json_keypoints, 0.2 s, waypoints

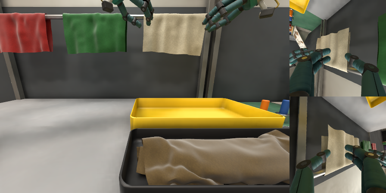R 614 -239 306, 63 63 -46, -71 70 0, 36, tips 0 -27 145, 12 26 146, -12 26 146. L 613 7 321, 62 -63 -46, 71 70 1, 36, tips 0 27 146, 12 -26 147, -12 -26 147. Base. Head 0 13. Camera 193 0 136, 98 0 -22, 0 -100 0
{"right": {"points": [538.7, -315.0, 361.3, 633.7, -259.1, 306.3, 593.8, -219.5, 306.3], "thumb": [0.0, -27.3, 145.4], "index": [11.5, 25.9, 146.5], "middle": [-11.5, 26.2, 146.5]}, "left": {"points": [538.2, 82.6, 376.3, 633.1, 26.3, 321.2, 593.1, -12.7, 320.7], "thumb": [0.0, 27.0, 145.7], "index": [11.5, -26.0, 146.7], "middle": [-11.5, -26.1, 146.8]}, "base": [0.0, 0.0, 0.000], "head": [0.001, 0.219]}

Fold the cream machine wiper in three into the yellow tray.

{"right": {"points": [557.7, -317.0, 353.8, 655.4, -259.3, 305.7, 615.9, -219.4, 306.0], "thumb": [0.0, -27.4, 145.3], "index": [11.5, 25.5, 146.4], "middle": [-11.5, 26.2, 146.4]}, "left": {"points": [554.0, 84.9, 368.8, 651.1, 26.2, 320.6, 611.0, -13.0, 320.3], "index": [11.5, -25.9, 146.6], "middle": [-11.5, -25.5, 146.7]}, "base": [0.0, -0.5, 0.000], "head": [0.001, 0.221]}
